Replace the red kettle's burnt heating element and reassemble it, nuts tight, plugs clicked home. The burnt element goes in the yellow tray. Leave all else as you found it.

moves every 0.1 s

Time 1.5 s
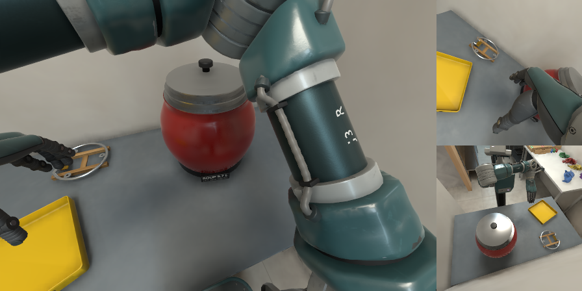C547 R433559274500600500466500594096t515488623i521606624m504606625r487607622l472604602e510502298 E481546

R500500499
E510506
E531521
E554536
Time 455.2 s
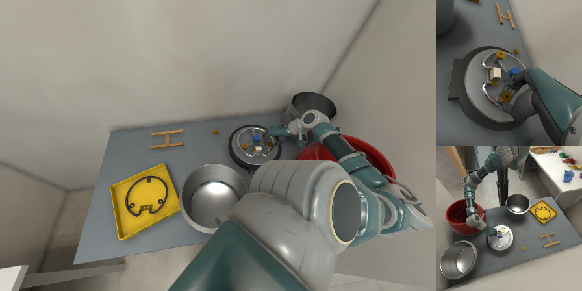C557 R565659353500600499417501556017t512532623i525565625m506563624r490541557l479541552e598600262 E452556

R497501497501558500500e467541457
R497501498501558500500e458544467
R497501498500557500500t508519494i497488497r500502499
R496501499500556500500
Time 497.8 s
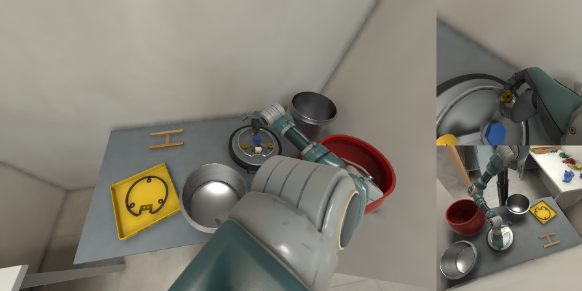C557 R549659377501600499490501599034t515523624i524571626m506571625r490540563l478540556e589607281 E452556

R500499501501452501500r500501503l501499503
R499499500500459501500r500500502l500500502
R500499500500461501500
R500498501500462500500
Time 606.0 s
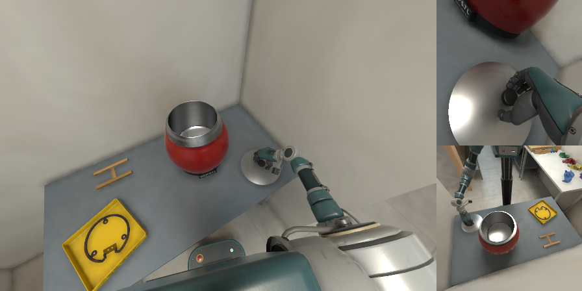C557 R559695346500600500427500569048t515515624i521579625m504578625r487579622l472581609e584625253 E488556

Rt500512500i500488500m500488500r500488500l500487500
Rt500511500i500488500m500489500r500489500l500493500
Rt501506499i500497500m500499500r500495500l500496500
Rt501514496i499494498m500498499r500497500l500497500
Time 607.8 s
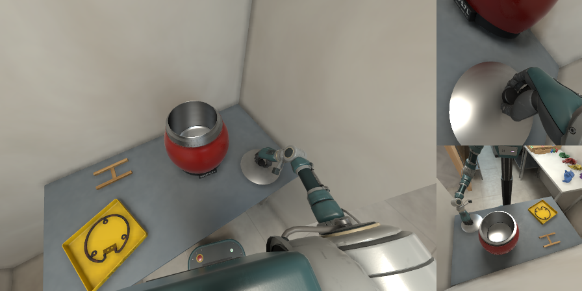C557 R559695345500600500427500569024t515529624i522569625m504567625r487563622l473566609e584625253 E488556

R499489499
R499480500
R498472500
R497469499
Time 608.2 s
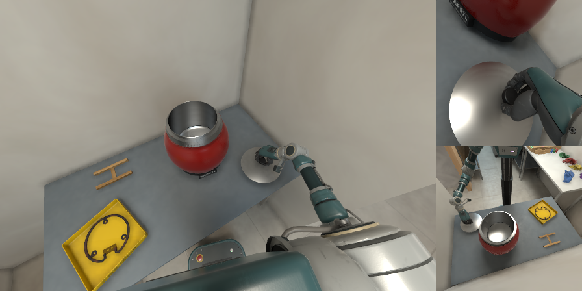C557 R559689346500600500427500569024t515529624i522569625m504567625r487563622l473566609e586624252 E488556

R494461500
R491455501500499500500e509494502
R489449501
R487446501500499500500
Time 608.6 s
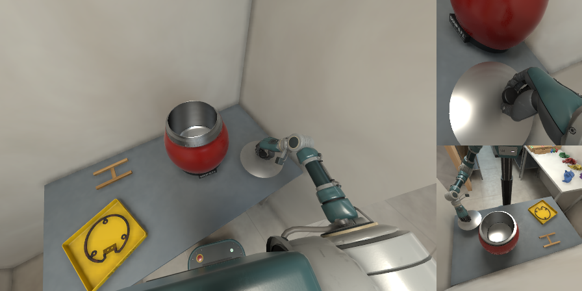C557 R556672346500600500427500568024t515529624i522569625m504567625r487563622l473566609e590621252 E488556

R486444502500499500500
R485444502
R486444502500498500500
R486443502
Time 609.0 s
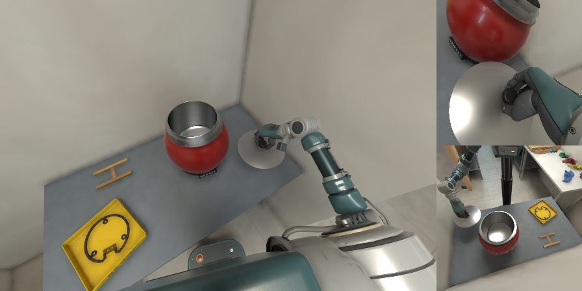C557 R551650347501600500426500567024t515529624i522569625m504567625r487563622l473566609e594616257 E488556

R486443502e503489523
R486444502500499500500
R484444502500498500500
R482446502500498500500
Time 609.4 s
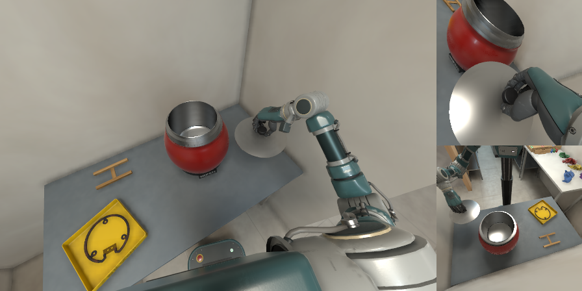C557 R545627349501600500424500565024t515529624i522569625m504567625r487563622l473566609e595611267 E488556

R473452504500497500500
R463460506500497501500
R453473509500496501500
R448485510500495500500
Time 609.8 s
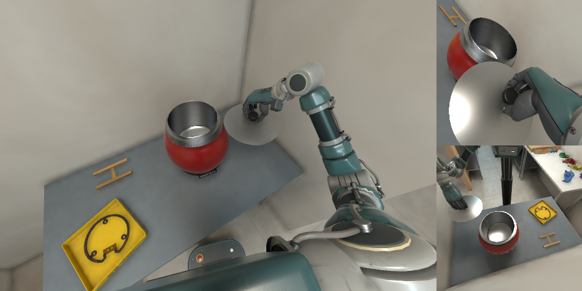C557 R532611352500600500421500562024t515529623i522569625m504567625r487563622l473566609e589607282 E488556

R445494510500494500500e462502531
R444497510500494500500
R444498510500494500500
R444498510500495500500
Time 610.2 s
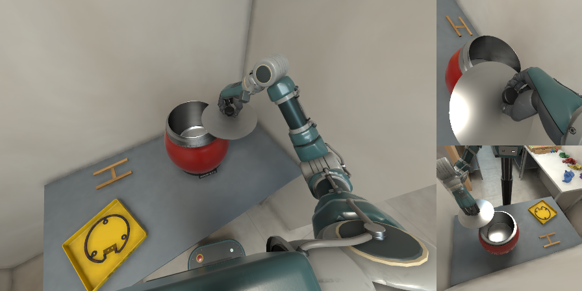C557 R512610355501600499417501556024t515529623i522569625m504567625r487563622l473566609e574607294 E488556

R444498510501495501500
R445498510501495501500
R447498510501495500500
R450498509500495500500
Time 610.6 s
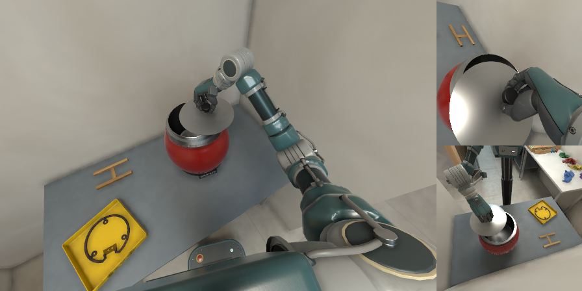C557 R488610361501600500413501549024t515529623i522569625m504567625r487563622l473566609e558605303 E488556

R460498506500496500500
R472498504501497501500
R486498501
hold
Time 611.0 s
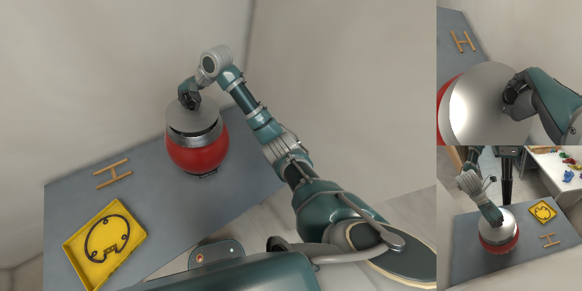C557 R476609363500600500410500545024t515529623i522569625m504567625r487563622l473566609e549602306 E488556

R499498499500500500500
R499499499
hold
hold
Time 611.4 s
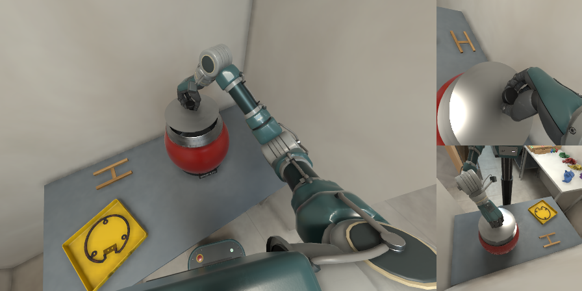C557 R475609363500600500410501545024t515529623i522569625m504567625r487563622l473566609e549602306 E488556

hold
R499499497
hold
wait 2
R499505499
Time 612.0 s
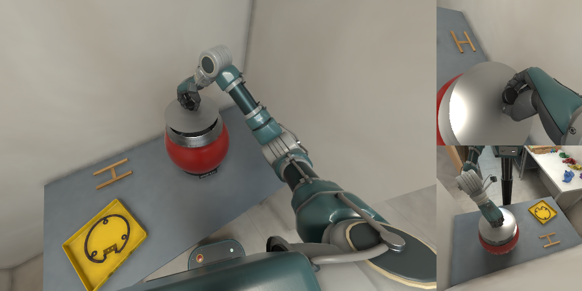C557 R475610363500600500410500545024t515529623i522569625m504567625r487563622l473566609e549602306 E488556

R499510499501500501500
R500513499
R500511499
R499510499500500501500
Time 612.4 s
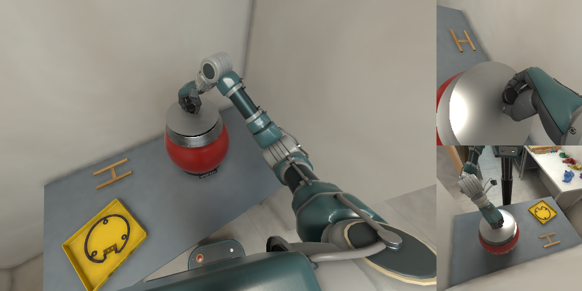C557 R475615363499600500410499545024t515529623i522569625m504567625r487563622l473566609e550605304 E488556

R499509499
R499508499t503522492m500493497
R500507499
R499505499
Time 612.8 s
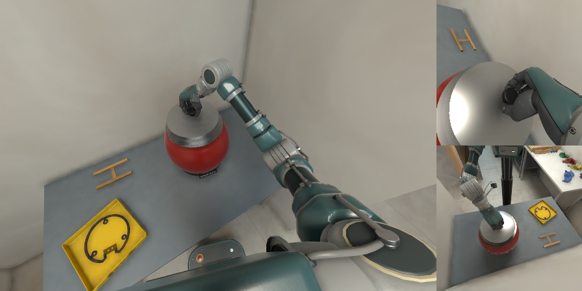C557 R475618364498600500410498544023t515529623i522568625m504567625r487563622l473566609e550606303 E488556

hold
hold
R499500498t502512497i499492498m500497499
R499498498t500501500i500500501m500500501
Rt500499500i500501500m500501500r500501500l500501500
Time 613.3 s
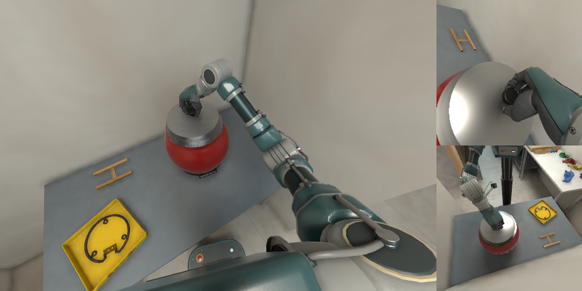C557 R475618364498600500410499545025t515528624i522569625m504567625r487563622l473566609e550606303 E488556

Rt500499500i500501500m500502500r500502500l500502500
R500498498t500499499i500502499m500502499r500503500l500503500
Rt500498500i500502500m500503500r500504500l500504500
Rt500490500i500509500m500509500r500512500l500512500
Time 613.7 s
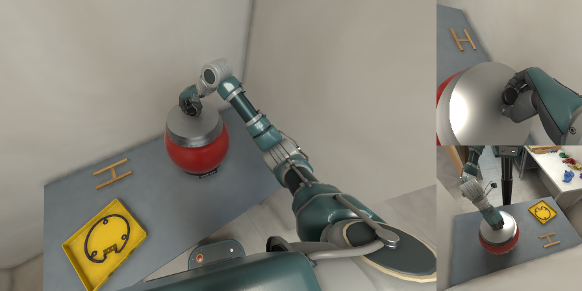C557 R475618363499600500410499545032t515525623i522573625m504571625r487568622l473570609e550606303 E488556

Rt500485501i499515500m500515500r500516500l500513500
Rt500488501i499510500m500513500
R499500499i500503500m500505500l500506500
Ri500498500l500504500
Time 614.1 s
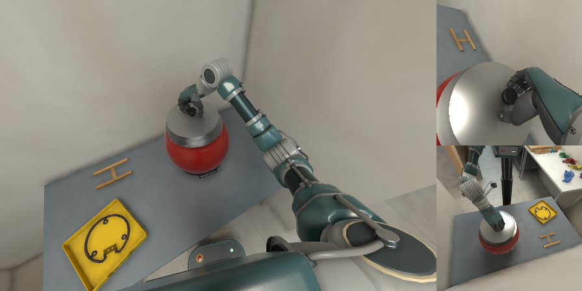C557 R475618364498600500410499545057t515511625i521584625m504584625r487582622l473583609e550606303 E488556

R499499499m500498500
R499492498
R499483498t500498500i500502500m500501500r500503500l500502500
R499475497i500502500
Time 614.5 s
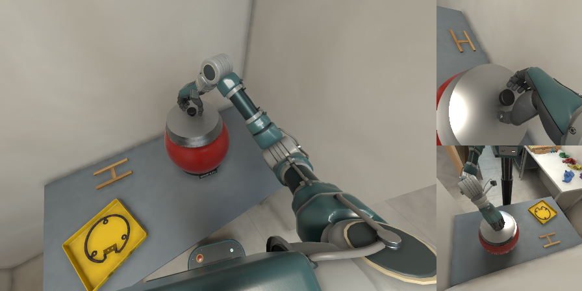C557 R475613364498600500411499545058t515510625i521583625m504583625r487584622l473586609e550605304 E488556

R501472495
R505471487
R509470479
R512470474
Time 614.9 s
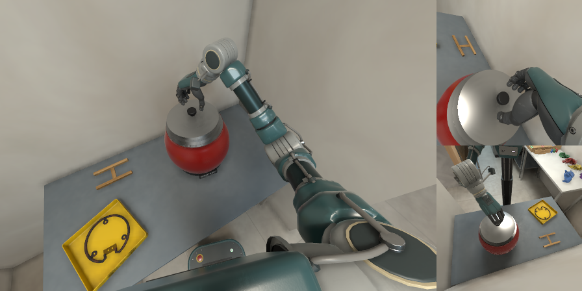C557 R478602358498600501411498545060t515510625i521584625m504584625r487585622l473586609e551602306 E488556

R512471474
R509477479
R506483485
R502491491
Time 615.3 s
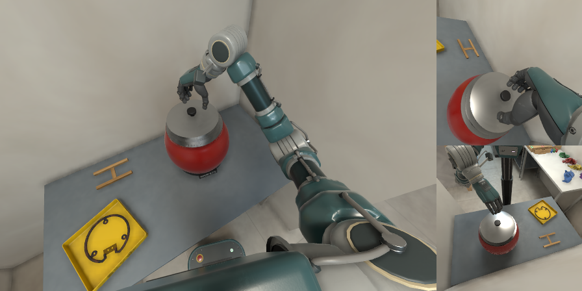C557 R482593351498600501411498545060t515510625i521584625m504584625r487585622l473586609e554600307 E488556

R500496496
hold
hold
hold
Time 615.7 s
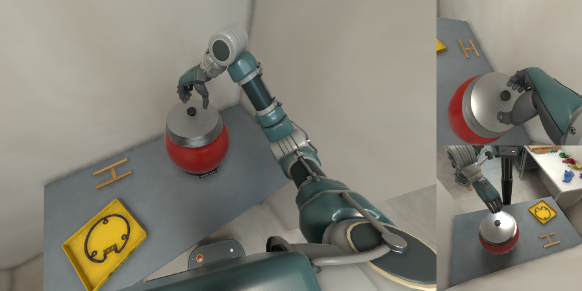C557 R482593350499600500410499545060t515510625i521584625m504584625r487585622l473586609e554600307 E488556

hold
hold
hold
hold
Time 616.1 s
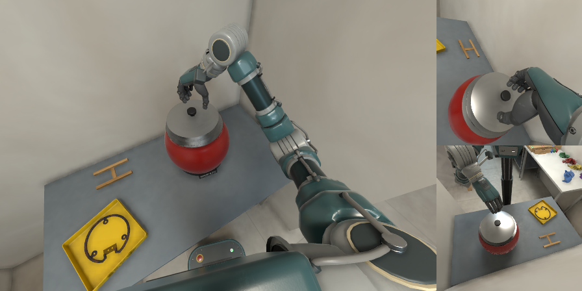C557 R482593350499600500410499545060t515510625i521584625m504584625r487585622l473586609e554600307 E488556

done
